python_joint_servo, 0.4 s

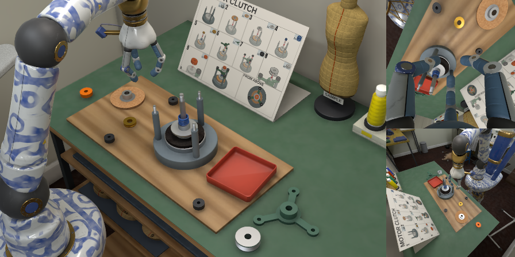R joints 10 17 31 87 -8 78 12, 494 109 1019, 0 1 -100, 99 16 0, 41, tips 0 -29 146, 25 14 147, -24 14 147. Torso joints 426. Base. Camera -227 -881 1872, 50 56 -66, 71 -70 -5
arm.servo_j([0.179, 0.295, 0.534, 1.519, -0.143, 1.366, 0.205])
arm.gripper.move(0.041)
arm.move_thumb(0.000, -0.029, 0.146)
arm.move_index(0.025, 0.014, 0.147)
arm.move_middle(-0.024, 0.014, 0.147)
torso.move(0.426)
base.move(0.000, 0.000, 0.000)

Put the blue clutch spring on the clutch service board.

arm.servo_j([0.328, 0.305, 0.471, 1.480, -0.136, 1.388, 0.116])
arm.gripper.move(0.042)
arm.move_thumb(0.000, -0.029, 0.147)
arm.move_middle(-0.025, 0.015, 0.146)
